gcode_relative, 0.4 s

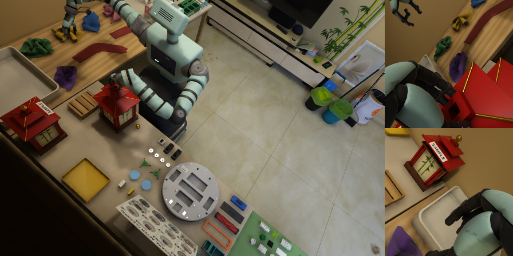R 358 -459 350, 0 0 -100, 98 20 0, 27, tips 13 12 104, 13 67 105, 5 37 62. L 413 -61 311, 6 -8 -100, 8 99 -7, 31, tips 13 -15 103, 18 -59 106, 1 -59 108. Base. Camera 930 572 1320, -51 -15 -85, -59 78 22

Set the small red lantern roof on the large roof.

T1 G91 G1 X0.0 Y0.0 Z0.0 A0.0 B0.0 C0.0 S27.0
T2 G91 G1 X-1.8 Y-1.7 Z-13.4 A0.0 B0.5 C0.0 S16.3
